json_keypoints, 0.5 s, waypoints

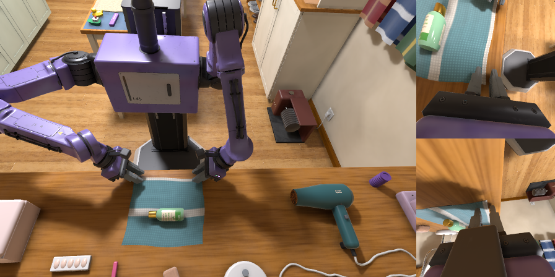R 397 -37 23, 6 57 -82, -100 0 -7, 21. L 397 163 24, 5 -58 -81, -100 1 -6, 21. Base. Camera 737 146 740, -57 7 -82, 3 100 6
{"right": {"points": [389.9, -105.7, 121.4, 417.6, -36.8, 24.9, 376.8, -36.6, 22.0]}, "left": {"points": [391.3, 232.5, 121.9, 376.3, 163.3, 22.9, 417.2, 162.7, 25.5]}, "base": [0.0, 0.0, 0.000]}

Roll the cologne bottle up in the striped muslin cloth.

{"right": {"points": [387.8, -106.0, 114.9, 415.1, -37.6, 18.0, 374.4, -37.6, 15.2]}, "left": {"points": [391.0, 231.6, 114.3, 376.6, 162.9, 14.9, 417.5, 162.4, 17.7]}}
